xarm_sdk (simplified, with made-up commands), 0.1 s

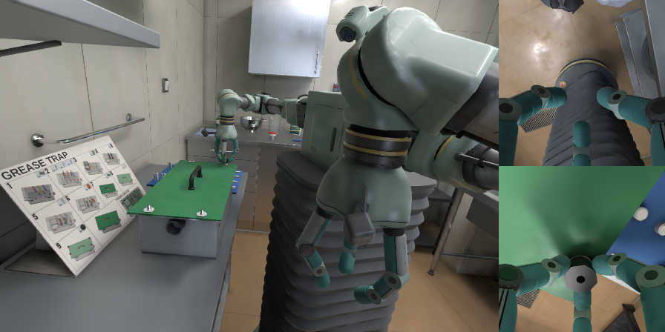R 319 -375 176, 1 0 -100, -29 -96 0, 25, tips 0 -21 146, 17 10 146, -17 11 146. L 287 408 275, 0 0 -100, 99 -17 0, 34, tips 0 25 147, 21 -13 146, -22 -13 147. Base. Camera 469 618 492, -24 -92 -32, -97 23 7
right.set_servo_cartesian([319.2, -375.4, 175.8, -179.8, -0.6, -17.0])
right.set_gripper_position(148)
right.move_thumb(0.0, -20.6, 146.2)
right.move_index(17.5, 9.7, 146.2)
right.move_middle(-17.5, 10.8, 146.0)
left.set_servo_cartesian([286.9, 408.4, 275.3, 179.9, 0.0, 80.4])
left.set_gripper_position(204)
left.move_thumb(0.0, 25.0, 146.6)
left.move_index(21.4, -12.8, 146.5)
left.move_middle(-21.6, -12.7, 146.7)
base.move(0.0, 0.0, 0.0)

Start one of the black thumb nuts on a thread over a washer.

right.set_servo_cartesian([319.2, -375.6, 173.8, -179.9, -0.6, -59.5])
right.set_gripper_position(59)
right.move_thumb(0.0, -7.7, 140.6)
right.move_index(1.4, 0.6, 137.9)
right.move_middle(-1.7, 0.9, 137.7)
left.set_servo_cartesian([287.0, 408.2, 275.3, 180.0, 0.0, 80.4])
left.set_gripper_position(205)
left.move_thumb(0.0, 25.6, 146.3)
left.move_index(21.7, -12.7, 146.6)
left.move_middle(-22.1, -12.8, 146.5)
base.move(0.1, 0.1, 0.0)
